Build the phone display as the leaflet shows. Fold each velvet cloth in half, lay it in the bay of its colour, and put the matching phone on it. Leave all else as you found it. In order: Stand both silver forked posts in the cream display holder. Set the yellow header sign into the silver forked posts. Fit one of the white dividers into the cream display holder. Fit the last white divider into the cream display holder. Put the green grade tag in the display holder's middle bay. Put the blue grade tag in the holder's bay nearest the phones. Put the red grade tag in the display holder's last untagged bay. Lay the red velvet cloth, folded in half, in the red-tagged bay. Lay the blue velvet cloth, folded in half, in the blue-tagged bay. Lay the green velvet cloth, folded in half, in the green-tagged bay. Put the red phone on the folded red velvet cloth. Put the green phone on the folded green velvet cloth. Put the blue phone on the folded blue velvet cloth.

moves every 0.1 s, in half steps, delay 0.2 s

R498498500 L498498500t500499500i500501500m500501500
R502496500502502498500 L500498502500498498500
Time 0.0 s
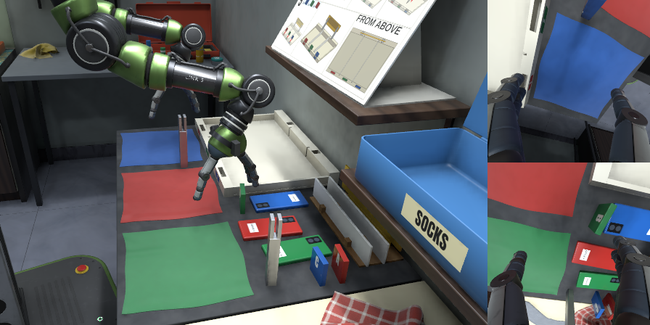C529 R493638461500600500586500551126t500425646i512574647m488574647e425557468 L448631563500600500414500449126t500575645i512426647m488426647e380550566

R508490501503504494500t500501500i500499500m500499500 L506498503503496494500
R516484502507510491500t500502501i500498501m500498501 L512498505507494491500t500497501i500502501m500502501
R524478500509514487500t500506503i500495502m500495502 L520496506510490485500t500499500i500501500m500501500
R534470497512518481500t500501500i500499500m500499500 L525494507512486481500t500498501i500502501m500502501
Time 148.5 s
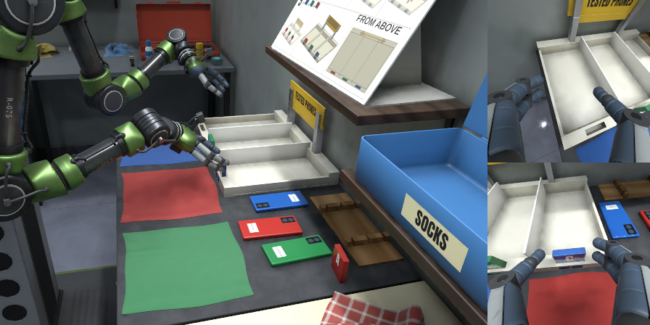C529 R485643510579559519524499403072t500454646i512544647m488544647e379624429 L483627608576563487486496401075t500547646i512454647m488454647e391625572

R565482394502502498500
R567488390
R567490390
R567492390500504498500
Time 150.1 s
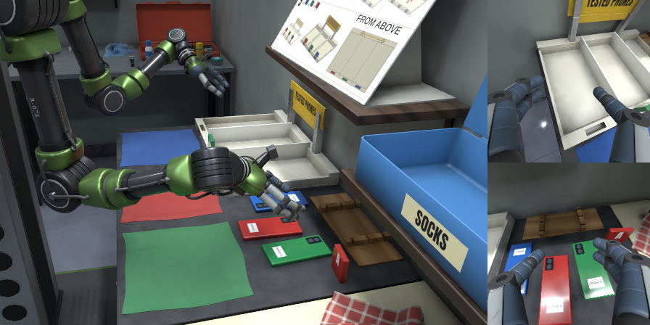C529 R530635443580558516519501402073t500454646i512544647m488545647e410628443 L483627608576563487486496401075t500547646i512454647m488454647e391625572

R569508410
R560520424500504500500
R551532437t500501500i500499500m500499500
R537544453i500500499
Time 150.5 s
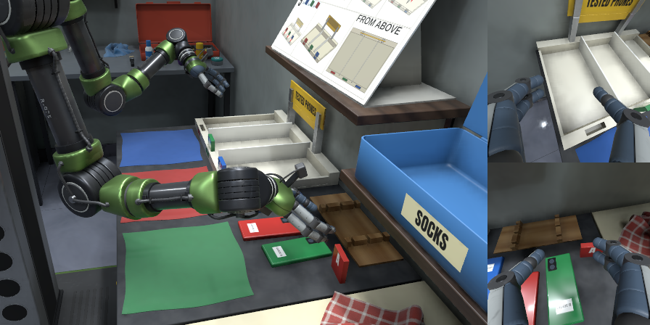C529 R543637427581558513516501401073t500454646i512544647m488545647e424625436 L483627608576563487486496401075t500547646i512454647m488454647e391625572

R527550467m500500499
R516550481t500504500i500497500m500497500
R509544491t500501500i500499500m500499500
R502536498
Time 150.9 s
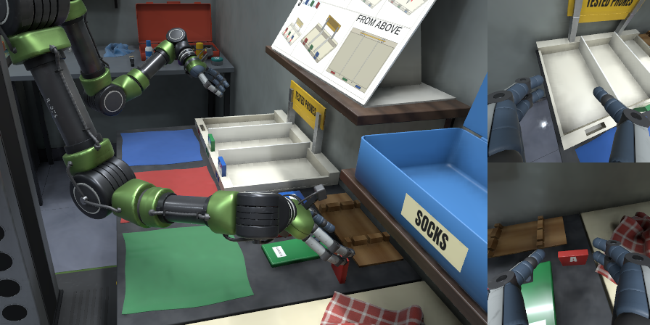C529 R550643418581558513515501401072t500455645i512544646m488544647e431622431 L483627608576563487486496401075t500547646i512454647m488454647e391625572

R500526500
R498516500
hold
hold
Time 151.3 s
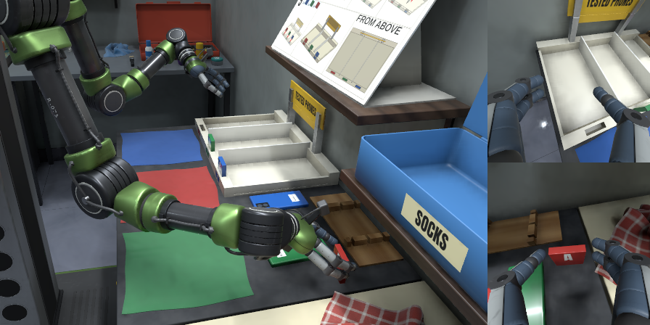C529 R552650417581558512515500401070t500456645i512543646m488543647e432622431 L483627608576563487486496401075t500547646i512454647m488454647e391625572

hold
hold
R500498504t500502500i500498500m500499500
R499496506t500505500i500496500m500496500
Ri500495500m500495500
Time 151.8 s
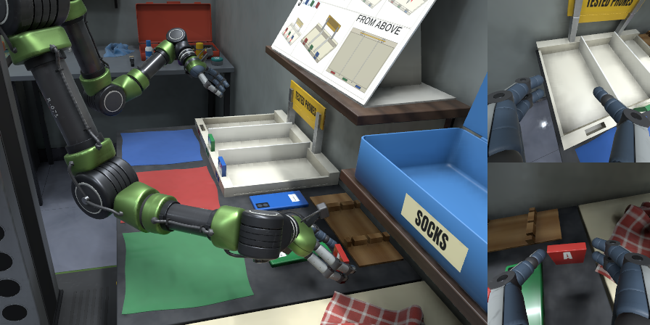C529 R552651417581558512515500401070t500456645i512543646m488543647e432622431 L483627608576563487486496401075t500547646i512454647m488454647e391625572

Rt500505500i500495500m500495500
Rt500505500i500495500m500495500
Rt500505500i500495500m500495500
Rt500505500i500495500m500495500
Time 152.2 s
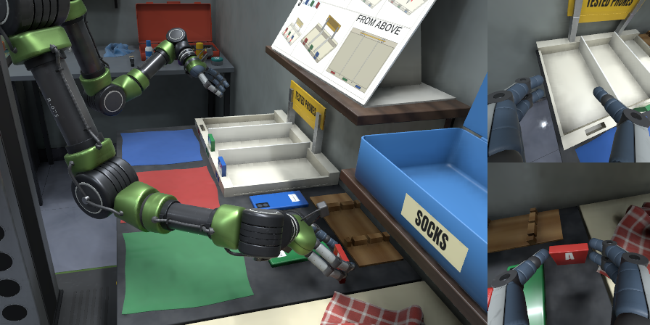C529 R552651417581558512515500401059t500461646i512538646m488538647e432622431 L483627608576563487486496401075t500547646i512454647m488454647e391625572

Rt500505500i500495500m500495500
Rt500501500i500499500m500499500
Rt500504499i500497500m500497499
Rt500508498i500494499m500494499
Rt500511498i500492499m500492499
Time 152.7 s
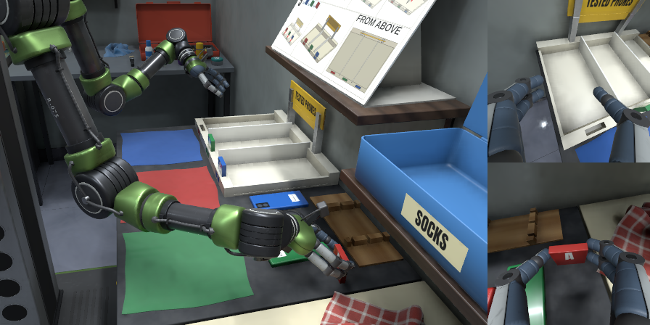C529 R552651417581558512515500401052t500465646i512534647m488535647e432622431 L483627608576563487486496401075t500547646i512454647m488454647e391625572

hold
Ri500491498m500491498
hold
hold
R496484500
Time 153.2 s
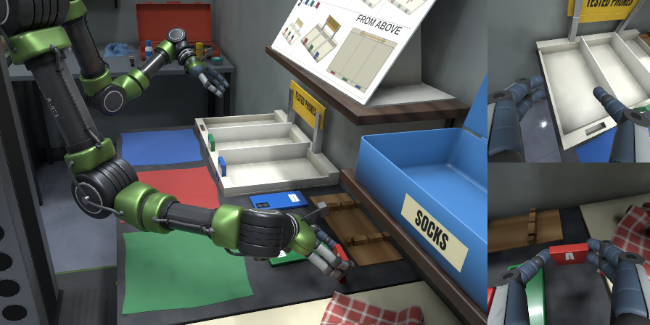C529 R552651417581558512515500401050t500467645i512534647m488534647e432622431 L483627608576563487486496401075t500547646i512454647m488454647e391625572

R494468499
R488446501
R479434510
R460438536500498500500
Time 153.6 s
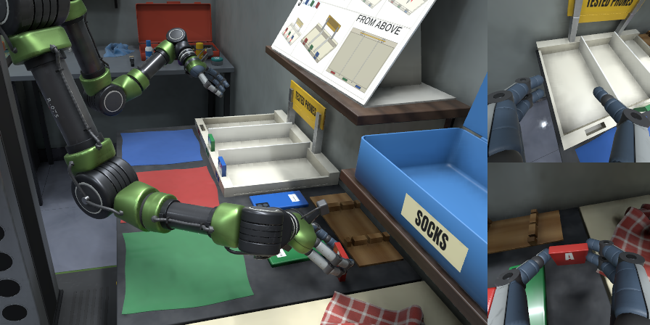C529 R551649417581558512515500401050t500466645i512534646m488534646e432622431 L483627608576563487486496401075t500547646i512454647m488454647e391625572

R441452568500494500500
R427466591500492500500
R421472603500492498500
R419476605500492498500
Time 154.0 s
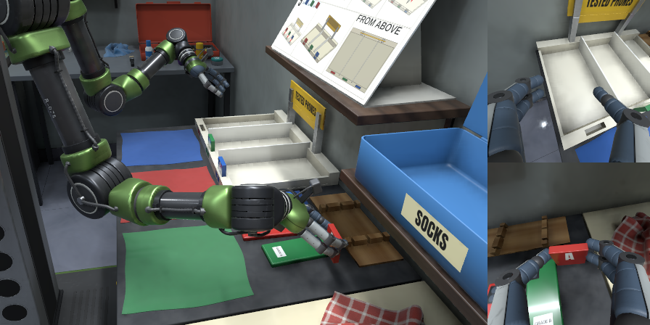C529 R546639422580558513516500401050t500466645i512534646m488534646e427623434 L483627608576563487486496401075t500547646i512454647m488454647e391625572

R419478605
R419480605502492500500
R421480607502492500500
R423482607
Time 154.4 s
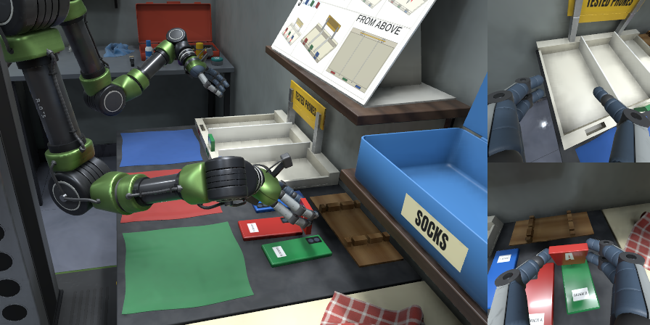C529 R533635440580557516520500402050t500466645i512534646m488534646e414627442 L483627608576563487486496401075t500547646i512454647m488454647e391625572

R425486609500494498500
R425490609
R427492611
R427494611
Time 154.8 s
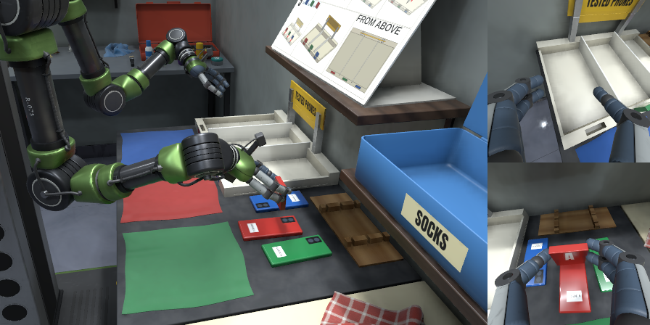C529 R521632458580558519523500403050t500466645i512534646m488534646e400628447 L483627608576563487486496401075t500547646i512454647m488454647e391625572

R429494611
R427494611
R429494611
R429494611
